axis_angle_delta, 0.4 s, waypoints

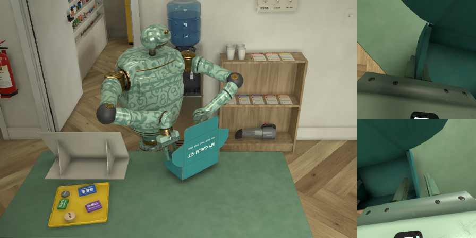R 427 -153 919, 27 0 -96, 0 -100 0, 40. L 443 96 835, 43 0 -90, 0 -100 0, 9. Base. Camera 1693 -1036 2002, -70 52 -49, 60 80 -3

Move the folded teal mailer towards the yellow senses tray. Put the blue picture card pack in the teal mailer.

right position: 0.4 -1.6 -0.1; rotation: 0.05 0.74 -0.68 0.4; gripper: 5.8
left position: -0.2 0.0 -2.6; rotation: -0.09 0.99 0.07 1.2; gripper: 3.0
base: 0.0 0.0 0.0
